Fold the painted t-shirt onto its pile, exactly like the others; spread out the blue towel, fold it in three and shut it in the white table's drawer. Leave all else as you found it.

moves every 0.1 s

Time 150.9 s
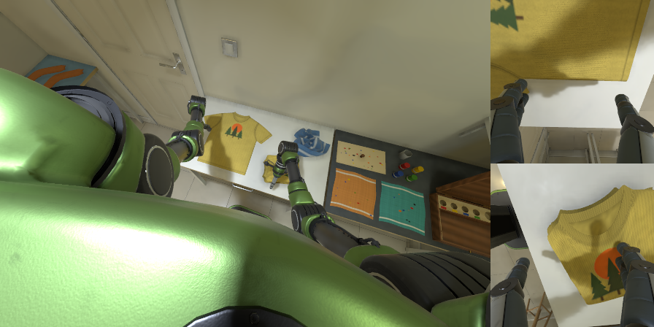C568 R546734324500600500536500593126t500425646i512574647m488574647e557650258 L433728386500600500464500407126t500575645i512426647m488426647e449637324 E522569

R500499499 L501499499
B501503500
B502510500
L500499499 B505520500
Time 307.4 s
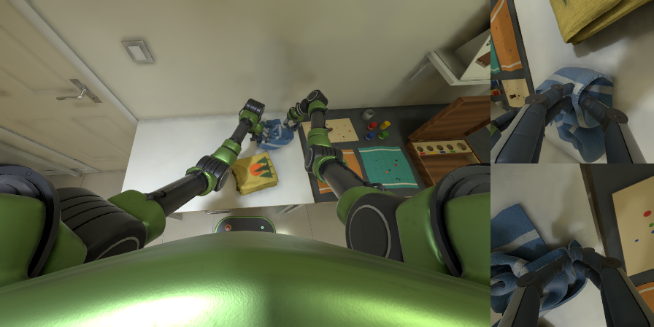C566 R569700400504600500598496482000t500490646i512505647m488507647e568629313 L528695376557582489420558516000t500510646i512495648m488494648e472634302 E500566

R501476496 L496481499
R501480497 L496485499
R500485497 L497488499
hold
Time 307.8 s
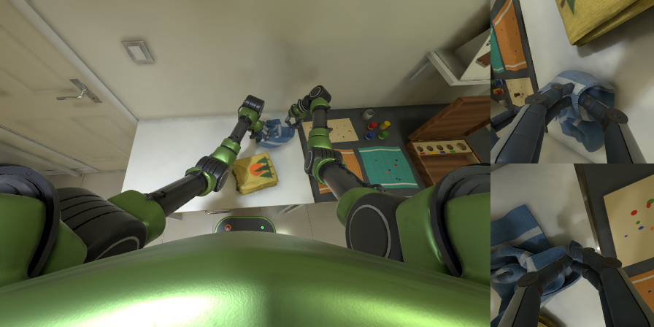C566 R570695399504600499598496482000t500492645i512505647m488503646e568631311 L528691376557582489420558516000t500510646i512495648m488494648e472634301 E500566

hold
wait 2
R499498499
R499496499 L499496499
R499491499e500490503 L499491499e501490502
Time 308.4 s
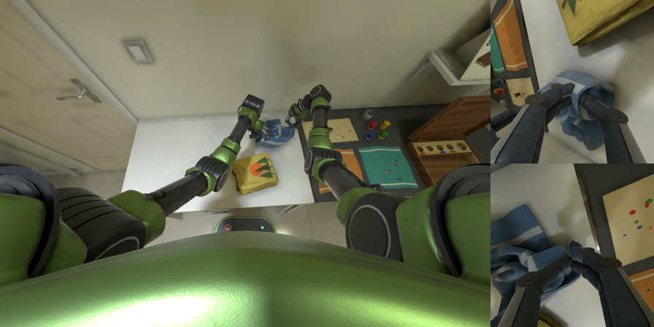C566 R570694399504600499598496482000t500492645i512505647m488503646e568631311 L527690376557582489420558516000t500510646i512495648m488494648e472634301 E500566

R499484499e500483503 L499484499e501483502
R499477499e500475503 L499477499e501475502
R499470499e500472502 L499471498e501472502
R499466499e500470502 L499466498e501470502
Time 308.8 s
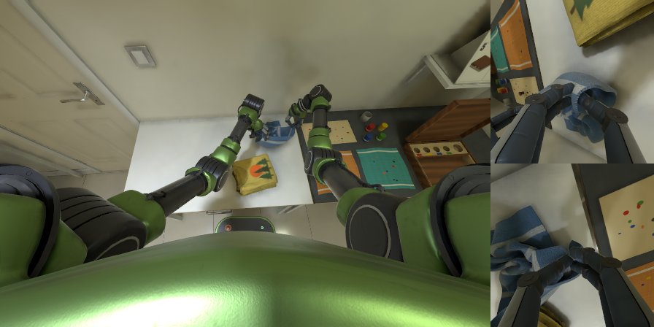C566 R569694399504600499598496482000t500492645i512505647m488503646e568631311 L527689376557582489420558516000t500510646i512495648m488494648e472634301 E500566

R499465499e500469502 L499465498e501469502
R499467498e500469502 L499467499e501469502
R499469499e500469502 L500469499e501469502
R499470499e500469502 L499470499e501469502
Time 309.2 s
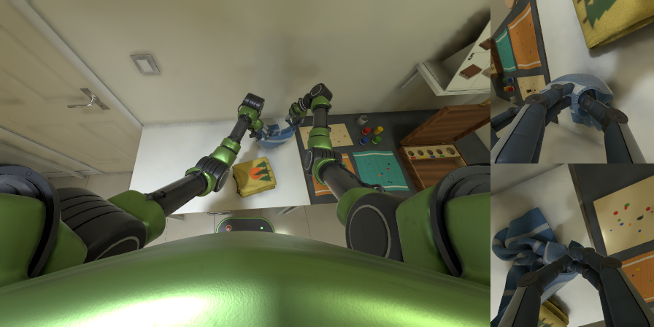C566 R569692399504600499598496482000t500492645i512505647m488503646e568631311 L527688376557582489420558516000t500510646i512495648m488494648e472634301 E500566

R499470499e500469503 L499470499e501469502
R499471499e500469503 L499471499e501469502
R499470498e500469502 L499471499e501469502
R499470498e500469502 L499471499e501469502
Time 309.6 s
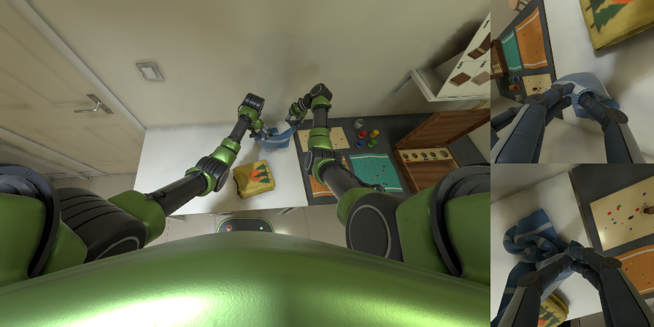C566 R569692399504600499598496482000t500492645i512505647m488503646e568631311 L527688376557582489420558516000t500510646i512495648m488494648e472634301 E500566

R499470498e500469502 L499470499e501469502
R499470499e500469503 L499471499e501469502
R499470499e500469503 L499470499e501469502
R499470499e500469503 L499470499e501469502
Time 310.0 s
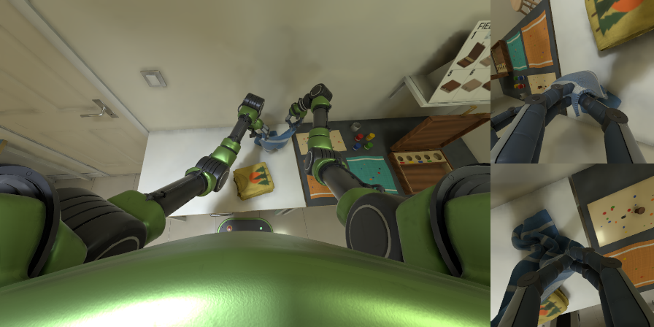C566 R569692399504600499598496482000t500492645i512505647m488503646e568631311 L528688376557582489420558516000t500510646i512495648m488494648e472634301 E500566

R499470499e500469503 L499471499e501469502
R499470499e500469503 L499471498e501469502
R499471499e500469503 L499472498e501469502
R499474499e500469503 L499474498e501469502
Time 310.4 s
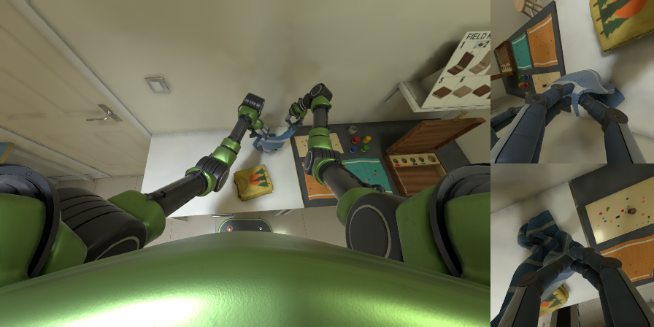C566 R569692399504600499598496482000t500492645i512505647m488503646e568631311 L528688376557582489420558516000t500510646i512495648m488494648e472634301 E500566

R499479498e500471503 L499479499e501472502
R499486498e500479503 Le501480502
L499493499
hold
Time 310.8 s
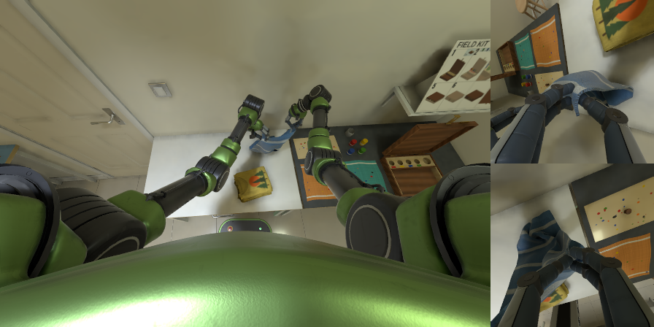C566 R569694399504600499598496482000t500492645i512505647m488503646e568631311 L528690376557582489420558516000t500510646i512495648m488494648e472634301 E500566

R499498499
hold
hold
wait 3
R499497498500501500500 L497498499501501500500
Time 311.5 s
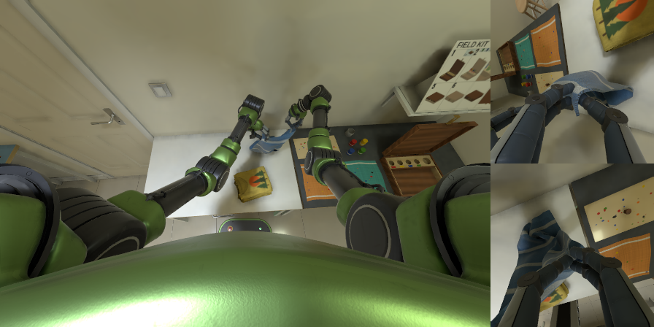C566 R569694399504600499598496482000t500492645i512505647m488503646e568631311 L528690376557582489420558516000t500510646i512495648m488494648e472634301 E500566

R499496498501502500500 L496496500502502500500
R498492497501504500500 L493493501504503500500
R497489497502506500500 L491490502507505500500
R496484496503509501500 L488487503509508499500
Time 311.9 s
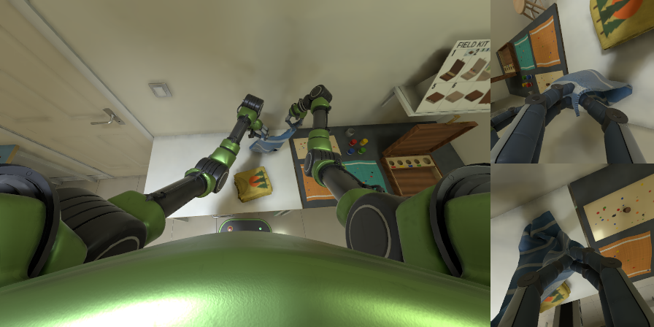C566 R569693398504600500598496479000t500492645i512505647m488503646e568632309 L526689376556582490420557520000t500510646i512495648m488494648e471635300 E500566

R496482495503511501500 L485484505512510499500
R495479494504512502500 L483483505513511499500
R495478494504513502500t500526485 L482481506514511499500
R494478494504514502500 L482481506514512499500
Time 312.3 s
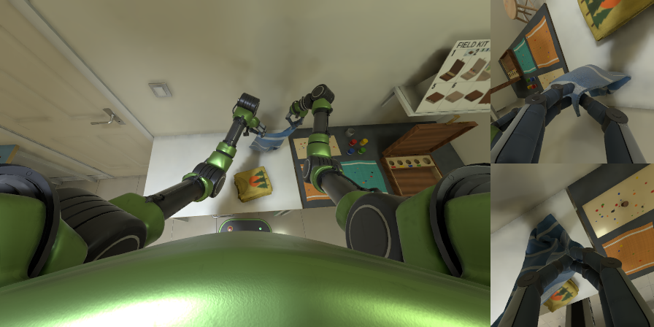C566 R568688398502600503595499468000t500492645i512505647m488503646e567636304 L522685378556583494423554534000t500510646i512495648m488494648e468639297 E500566

R494478495504514502500 L482480506514512499500
R494477495504514502500 L482481506514512499500
R494478495504514502500 L482480505514512499500
R493477495504514502500 L482480505515512499500
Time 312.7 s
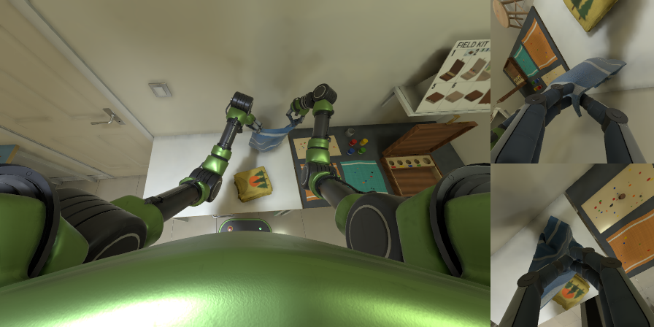C566 R567680396501600508588503453000t500492645i512505647m488503646e566640300 L516678381556583500430548554000t500510646i512496648m488494648e465642293 E500566

R493478495504514502500 L483480504515512499500
R492477495504513502500 L482480504515512499500
R493478495505513501500 L482480504514512499500
R492477495504513502500 L483479505513512499500
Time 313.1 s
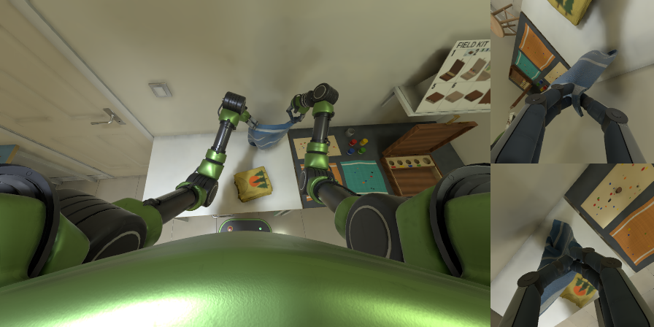C566 R565673395500599512580507440000t500492645i512505646m488503646e565642296 L511672383557582505439538569000t500510646i512496648m488494647e461644290 E500566

R492477496504513502500 L483479504513512499500
R492477496504512502500 L483479504512511500500
R491477496504512502500 L483479504512511501500
R491477496504512503500 L483479504512511501500
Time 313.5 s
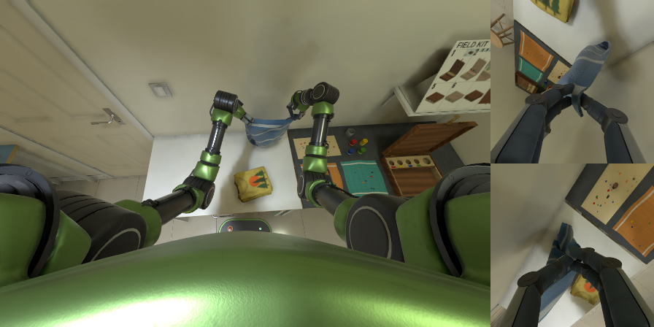C566 R562667395500599516571512430000t500492645i512505646m488503646e563644293 L506666385558581509449528581000t500509645i512496648m488494647e458645288 E500566

R490478496504512503500 L483479503512511501500
R490478496504512503500 L484479503512511501500
R490477497504512503500 L483478503512511501500
R489477497503512503500 L484478503512511501500
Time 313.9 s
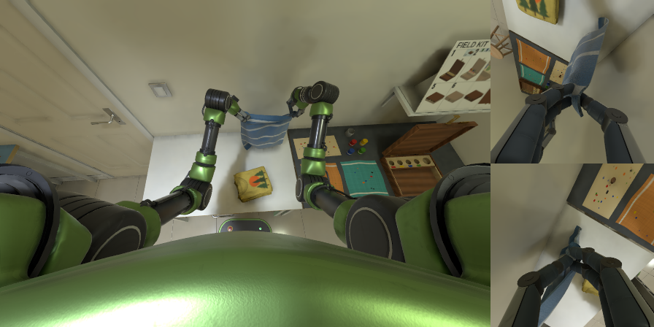C566 R560661394499598520562516423000t500493645i512505646m488503646e562645291 L502660386558580512457518589000t500509645i512496648m488494647e456646287 E500566

R489477497503512503500 L483478503512511501500
R488477497504512502500 L484478503512511501500
R488477496504512502500 L484478503512511501500
R488477496504512502500 L484478503512511501500
